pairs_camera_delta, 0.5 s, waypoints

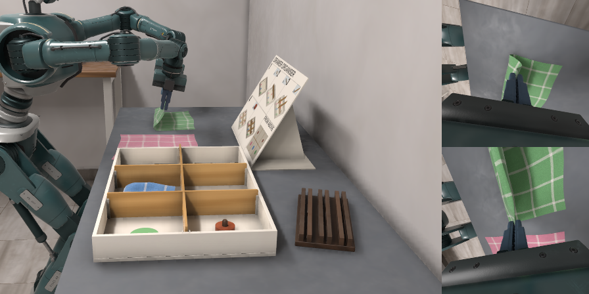R -197 -144 1773, -23 87 43, 97 18 15, 2. L -220 -215 1979, -22 96 18, 97 20 16, 2. Base. Camera 1321, 2 -95 -32

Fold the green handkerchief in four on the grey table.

R: position x=+62 y=+38 z=+18 rotation rx=-0.5 ry=-1.8 rz=+6.3 grip=-2 | L: position x=+62 y=+39 z=+17 rotation rx=-0.3 ry=-2.3 rz=+6.6 grip=-2 | base forward=+0 left=+0 turn_left=+0.0
